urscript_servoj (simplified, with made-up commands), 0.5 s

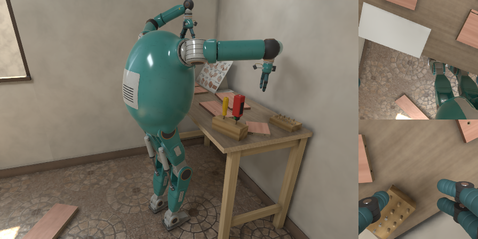R joints 85 62 -74 79 95 -87 -2, 530 -289 956, -3 1 -100, 79 61 -2, 53, tips 0 -41 146, 12 29 147, -12 29 147. L joints 95 78 -49 105 -68 115 -34, 387 280 1189, 0 1 -100, 0 -100 -1, 126, tips 0 75 145, 12 -74 147, -12 -74 147. Torso joints 485. Base. Camera -673 -1029 1325, 55 73 -41, 80 -60 1
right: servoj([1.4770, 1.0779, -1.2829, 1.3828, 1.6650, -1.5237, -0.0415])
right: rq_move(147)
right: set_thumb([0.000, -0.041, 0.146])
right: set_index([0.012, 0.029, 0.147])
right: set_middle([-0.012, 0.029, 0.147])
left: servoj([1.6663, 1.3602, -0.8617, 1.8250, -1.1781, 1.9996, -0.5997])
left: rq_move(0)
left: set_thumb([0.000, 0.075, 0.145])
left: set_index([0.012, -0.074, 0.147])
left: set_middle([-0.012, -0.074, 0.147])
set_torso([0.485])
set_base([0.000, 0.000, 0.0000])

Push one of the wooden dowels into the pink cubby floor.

right: servoj([1.3377, 1.0267, -1.2851, 1.0451, 1.6185, -1.3926, -0.0015])
right: rq_move(217)
right: set_thumb([0.000, -0.019, 0.146])
right: set_index([0.012, 0.015, 0.147])
right: set_middle([-0.012, 0.015, 0.147])
